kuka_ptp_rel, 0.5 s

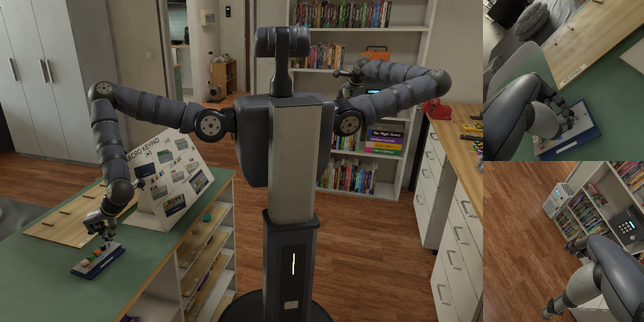R joints 10 107 1 118 92 -59 32, 461 -401 290, 0 0 -100, 100 0 0, 96, tips 15 -12 123, 21 106 124, 4 106 125, -13 107 122, -28 104 102. L joints -19 112 -120 122 116 78 28, -48 575 65, 2 3 -100, -53 -85 -4, 4, tips 16 -33 124, 16 -59 126, 7 -45 63, -10 -43 55, -22 -42 50. Torso joints 668. Base. Camera -983 264 714, 90 -12 -41, -14 -99 -2

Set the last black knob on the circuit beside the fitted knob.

L: PTP_REL {A1 0.32, A2 -0.77, A3 -0.58, A4 -0.11, A5 0.09, A6 1.18, A7 0.15}
L: GRIP(0.0)
